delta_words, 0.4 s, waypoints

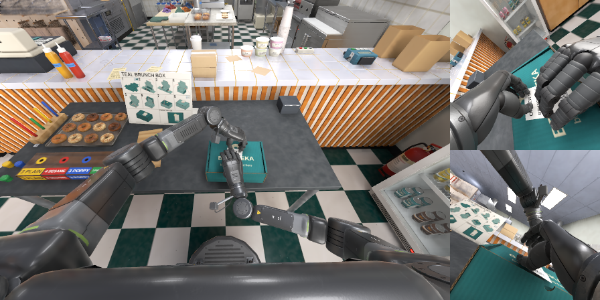R -7 538 380, -27 43 86, -6 -90 43, 28, tips 15 25 124, 21 69 126, 4 68 126, -13 69 121, -28 71 109. L 53 552 446, 3 100 0, -100 3 -6, 20, tips 15 -29 124, 21 -64 125, 4 -64 125, -12 -65 122, -27 -67 109. Base. Head -1 51. Camera 657, 0 78 62, 100 0 0

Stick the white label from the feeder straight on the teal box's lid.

R left 13 down 2 near 1 tipnear 6 tipright 1t500500501i500500500m500500500r500500500l500499500 L left 1 down 5 away 1 tipaway 0 open 1t496500500i500500500m500500500l500500500 B500500500 E501500
